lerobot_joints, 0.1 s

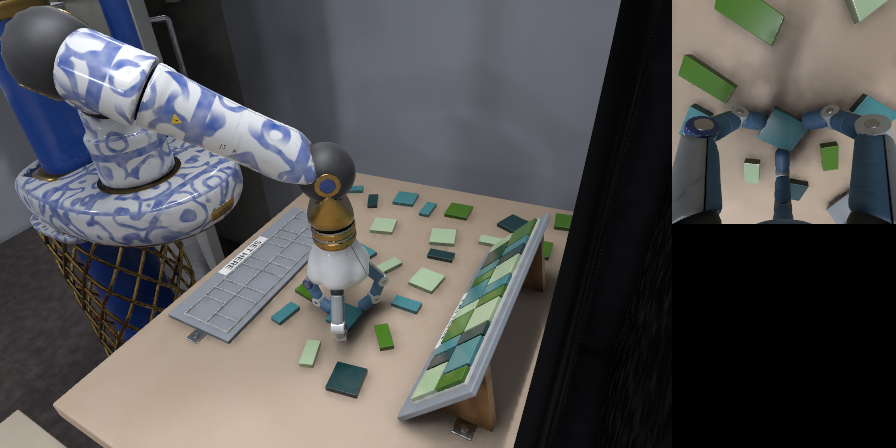R joints -138 -65 -126 96 -63 55 40, 549 -51 3, -1 0 -100, 100 -6 -1, 45, tips 0 -30 136, 28 14 134, -28 14 134. Torso joints 596. Base. Camera 865 -470 523, -50 67 -55, 84 53 -12
{"j1.pos": -137.5, "j2.pos": -65.3, "j3.pos": -126.0, "j4.pos": 95.9, "j5.pos": -63.3, "j6.pos": 55.2, "j7.pos": 40.2, "grip.pos": 32, "thumb_x.pos": 0.0, "thumb_y.pos": -29.8, "thumb_z.pos": 136.4, "index_x.pos": 27.8, "index_y.pos": 13.7, "index_z.pos": 133.7, "middle_x.pos": -27.7, "middle_y.pos": 13.6, "middle_z.pos": 133.5, "t1.pos": 595.7, "forward.pos": 0.0, "left.pos": 0.0, "turn_left.pos": 0.0}

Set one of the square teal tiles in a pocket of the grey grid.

{"j1.pos": -136.0, "j2.pos": -63.5, "j3.pos": -125.0, "j4.pos": 98.2, "j5.pos": -62.7, "j6.pos": 55.2, "j7.pos": 40.4, "grip.pos": 21, "thumb_x.pos": 0.0, "thumb_y.pos": -29.0, "thumb_z.pos": 136.7, "index_x.pos": 19.4, "index_y.pos": 11.0, "index_z.pos": 130.4, "middle_x.pos": -19.4, "middle_y.pos": 11.1, "middle_z.pos": 130.3, "t1.pos": 595.6, "forward.pos": 0.1, "left.pos": -0.1, "turn_left.pos": 0.0}
